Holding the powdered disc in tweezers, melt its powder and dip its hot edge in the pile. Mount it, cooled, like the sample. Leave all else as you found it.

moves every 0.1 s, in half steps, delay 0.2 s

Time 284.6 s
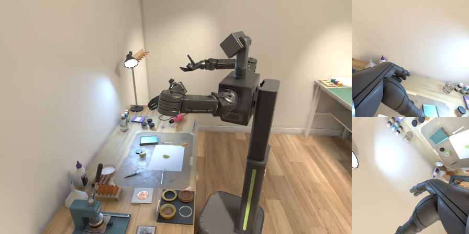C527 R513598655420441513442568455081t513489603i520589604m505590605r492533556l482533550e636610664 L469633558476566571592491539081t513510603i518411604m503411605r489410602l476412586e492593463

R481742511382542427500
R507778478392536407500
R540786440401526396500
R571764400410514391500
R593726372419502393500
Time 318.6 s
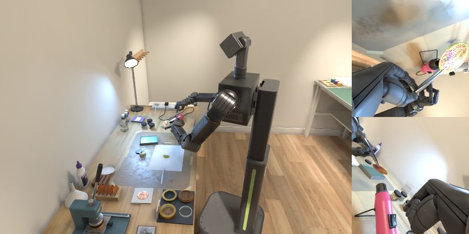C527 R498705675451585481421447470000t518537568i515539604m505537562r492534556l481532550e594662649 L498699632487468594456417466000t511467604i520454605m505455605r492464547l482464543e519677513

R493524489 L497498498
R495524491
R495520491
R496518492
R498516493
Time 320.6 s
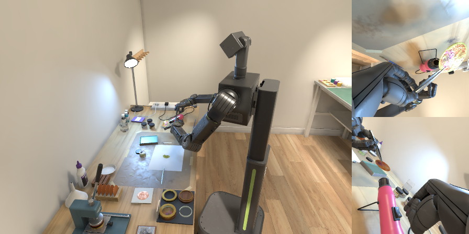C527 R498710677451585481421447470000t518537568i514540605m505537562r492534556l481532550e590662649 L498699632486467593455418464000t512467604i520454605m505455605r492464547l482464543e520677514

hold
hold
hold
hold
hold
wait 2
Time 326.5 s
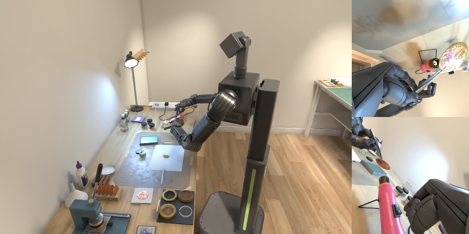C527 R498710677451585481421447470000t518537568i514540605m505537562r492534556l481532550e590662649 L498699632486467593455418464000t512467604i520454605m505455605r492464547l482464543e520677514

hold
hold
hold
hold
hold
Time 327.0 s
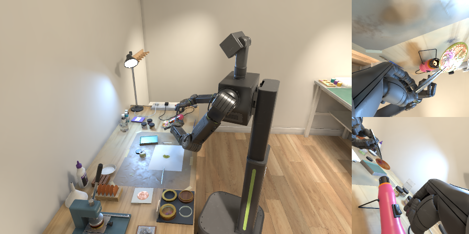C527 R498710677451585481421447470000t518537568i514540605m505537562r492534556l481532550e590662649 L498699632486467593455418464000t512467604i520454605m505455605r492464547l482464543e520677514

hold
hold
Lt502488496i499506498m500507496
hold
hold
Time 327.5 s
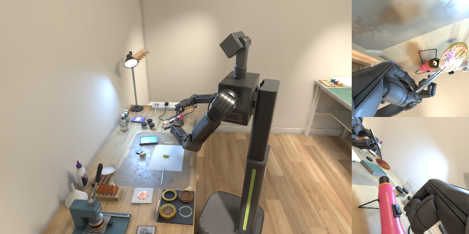C527 R498710677451585481421447470000t518537568i514540605m505537562r492534556l481532550e590662649 L498699632486467593455418464000t512467604i520454605m505455605r492464547l482464543e520677514

hold
hold
hold
hold
hold
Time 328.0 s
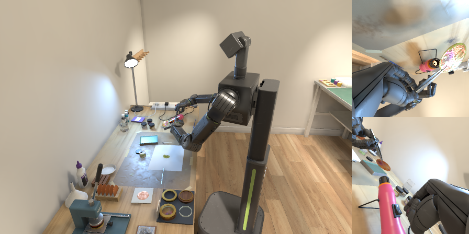C527 R498710677451585481421447470000t518537568i514540605m505537562r492534556l481532550e590662649 L498699632486467593455418464000t513468605i520454605m506455604r492464547l482464543e520677514

hold
hold
hold
hold
hold
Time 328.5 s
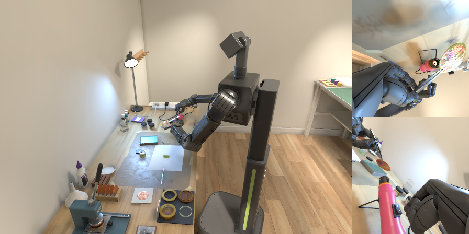C527 R498710677451585481421447470000t518537568i514540605m505537562r492534556l481532550e590662649 L498699632486467593455418464000t513468605i520454605m506455604r492464547l482464543e520677514

hold
R501504496 L502482478497500498500
R499512494 L505470455492502497500
R499516494 L509468421489502494500e449476409
R499516494 L510474396491502493500e457476390
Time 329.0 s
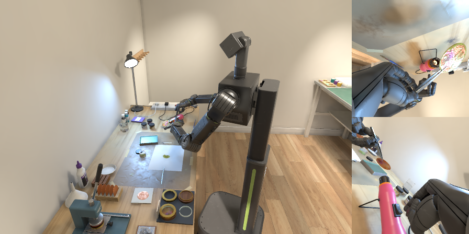C527 R498711677451585480421447470000t518537568i514540605m505537562r492534556l481532550e589662648 L498697629486469594454418466000t513468605i520454605m506455604r492464547l482464543e517676510

R502514497 L513482380492502494500
R504510498 L514490376494504495500
R503512500 L515496377494504495500
R501512498 L512502377494502495500
L512506377494502495500
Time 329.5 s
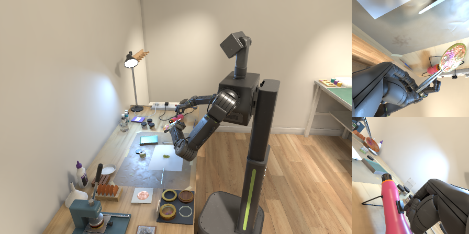C527 R498714677450585480421447470000t518537568i514541605m505537562r492534556l481532550e586662647 L500694604486476596450418472000t513468605i520454605m506455604r492464547l482464543e511671484

R501506496i500498499 L512508377494502495500
R501496498 L512512377494502495500
R502480501 L512516377494502495500
R503454502i500499500 L514522379494502495500
R504434501i500499500 L515528384492504497500
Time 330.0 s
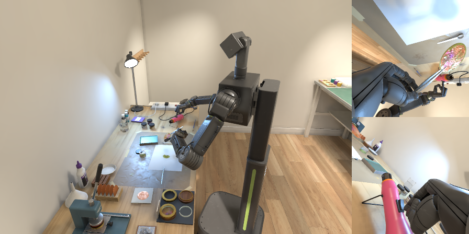C527 R498712678451585481421447470000t518537568i514540604m505537562r492534556l481532550e587662648 L502697574486483598446419478000t513468605i520454605m506455604r492464547l482464543e516664460

R505448497 L513534406491504495500m499505497
R502472497i500499500 L508536432492502494500
L504526462
L501514483
hold
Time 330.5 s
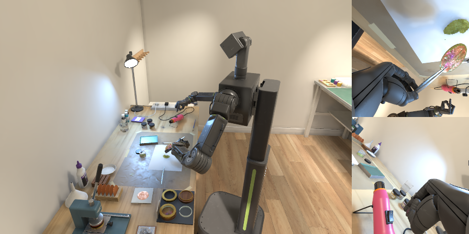C527 R499704678451585481421447470000t518537568i515539604m505537562r492534556l481532550e592661650 L504703558487489599443420484000t513467605i520454605m505455604r492464547l482464543e523658448

hold
R504498498
hold
hold
hold
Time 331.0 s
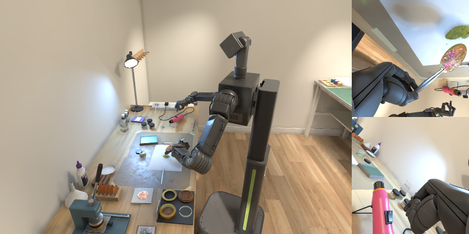C527 R499704678451585481421447470000t518537568i515539604m505537562r492534556l481532550e593661650 L504704557487489599443420484000t513467604i520454605m505455604r492464547l482464543e523658448

hold
L502500501
R502498501 L502502501
hold
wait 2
L504506498
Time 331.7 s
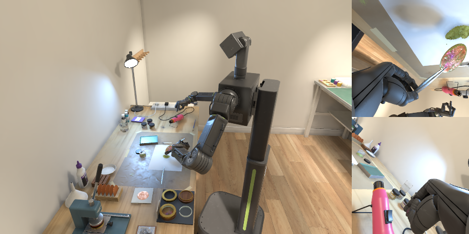C527 R499704678451585481421447470000t518537568i515539604m505537562r492534556l481532550e592661650 L504704558487489599443420484000t513467604i520454605m505455604r492464547l482464543e523658448

L507516498502498501500
L510526500504496501500
L510530500504496501500
L508528499504496501500
L506524499
L504522498
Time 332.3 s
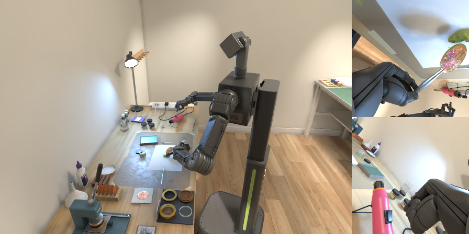C527 R499704678451585481421447470000t518537568i515539604m505537562r492534556l481532550e592661650 L505709558485486598443420480000t513467604i520454605m505455604r492464547l482464543e527662449

L503518500
L501516498
L501514498
L501510498
hold
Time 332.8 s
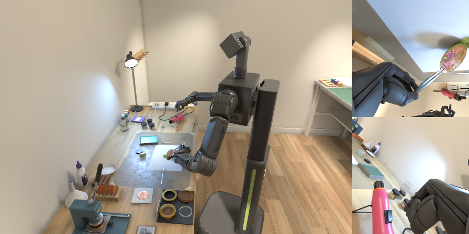C527 R499704678451585481421447470000t518537568i515539604m505537562r492534556l481532550e592661650 L506713558485486598444420480000t513467604i520454605m505455604r492464547l482464543e529665451

L501498496490508500500
L502496491481516498500t502487495m499505498
L500494487476520499500
L497494485473522499500
L497494485472522501500
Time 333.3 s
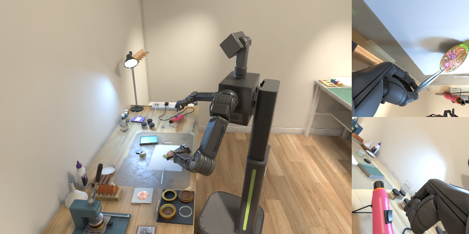C527 R499704678451585481421447470000t518537568i515539604m505537562r492534556l481532550e592661650 L506714557492495600442419491000t513467604i520454605m505454605r492464547l482464543e524661451

L496492486470522499500
L496492486471522498500
L493492489471522498500
L492492491473522499500
L491492493473522499500
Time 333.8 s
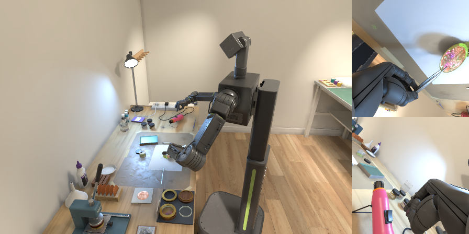C527 R499704678451585481421447470000t518537568i515539604m505537562r492534556l481532550e592661650 L505714554507515599442420516000t513467604i520454605m505454605r492464547l482464543e514655453

hold
L498496496490508500500t501488496i498507497
L501490498
L501480498
L501470498
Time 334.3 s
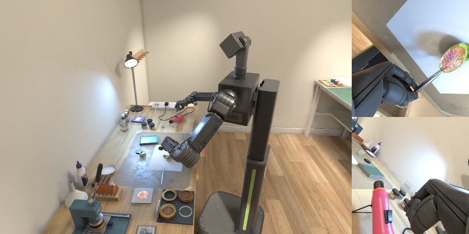C527 R499704678451585481421447470000t518537568i515539604m505537562r492534556l481532550e592661650 L504713553519529594445424535000t512467604i520454605m505454605r492464547l482464543e510654456

L503466500502500501500
L507472501507496508500
L513482503513492516500
L519490502518488522500
L523490503523486526500
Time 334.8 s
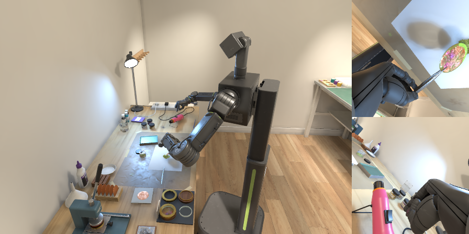C527 R499704678451585481421447470000t518537568i515539604m505537562r492534556l481532550e592661650 L505707553515527595447421531000t512467604i520454605m505454605r492464547l482464543e510651453

L523490503523486529500
L523490503523488526500e519488476
L520492503520488523500
L516494502516490518500
L512496501511494511500
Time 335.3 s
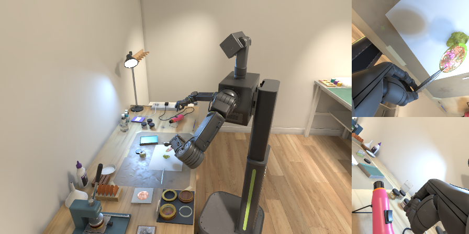C527 R499704678451585481421447470000t518537568i515539604m505537562r492534556l481532550e592661650 L509705554503514599461409514000t512467604i520454605m505454605r492464547l482464543e515648447

hold
L503498500
hold
hold
R505486494501492498500 L500494500502506501500
R508472486502482497500 L500490500503512502500
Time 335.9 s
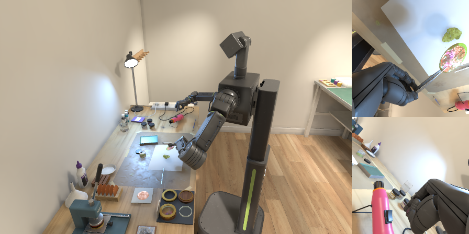C527 R499704678451585481421447470000t518537568i515539604m505537562r492534556l481532550e592661650 L510704554499507600466406506000t512467604i520454605m505454605r492464547l482464543e516648445

R520462465504470495500 L498486499505520504500
R531462441503464492500 L498482499505524504500
R546470416503460492500e546490516 L498478499505528504500
R552482401505460491500e556494513 L498478499506530505500
R557488395505460494500e555496510 L497476500508530503500
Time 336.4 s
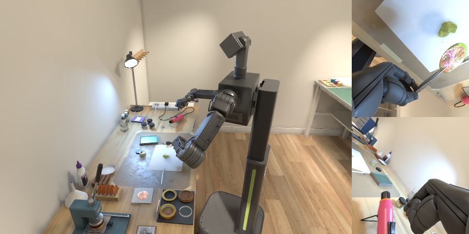C527 R504698669459587474427452452000t518537568i515539604m505537562r492534556l481532550e597658653 L510701554513505599470405508000t512467604i520454605m505454605r492464547l482464543e514647446

R556490394505462494500 L497478500508528503500
R550490407504466495500 L497480500506524502500
R540490427504472495500 L500486500506518502500
R525494456500482497500 L500492500504512501500
hold
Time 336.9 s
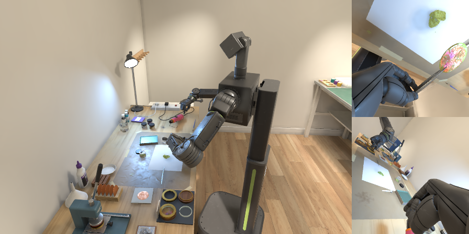C527 R515696648471590468440457432000t518537568i515539604m505537562r492534556l481532550e608657655 L510696554533500595473404509000t512467604i520454605m505454605r492464547l482464543e512647448

hold
R501498498500498500500 L501498498
hold
hold
hold
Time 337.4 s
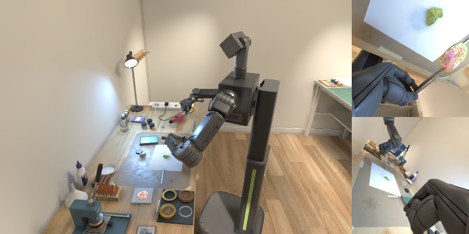C527 R516695645473591467443458430000t518537568i515539604m505537562r492534556l481532550e608657655 L510696554535499594474404509000t512467604i520454605m505454605r492464547l482464543e512648448

hold
R503488500e498488499 L501490498e498486503
R503472500e498472499 L501472498e498470503
R501456498e498456499 L501456498e499454502
R501450498e497450500 L503448500e499450502
R501452498e497454500 L503452500e499454502
R503466500e498468499 L501468498e499470502
